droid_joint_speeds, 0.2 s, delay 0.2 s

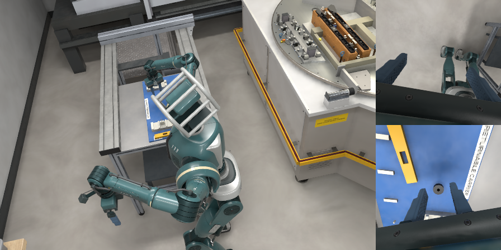R joints 64 110 -86 81 -77 72 -142, 204 -691 106, -1 0 -100, 93 36 -1, 42. L joints -10 134 35 97 136 -101 29, 366 317 447, 0 0 -100, 0 -100 0, 110. Torso joints 381. Base. Camera 41 1008 1560, 0 -68 -73, -98 14 -14

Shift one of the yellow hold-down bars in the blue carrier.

[0.00, 0.04, 0.01, 0.05, -0.01, 0.00, 0.02, 0.62, 0.03, -0.04, -0.01, 0.02, -0.01, -0.01, 0.00, 0.00, 0.000, -0.022, 0.026, -0.05]
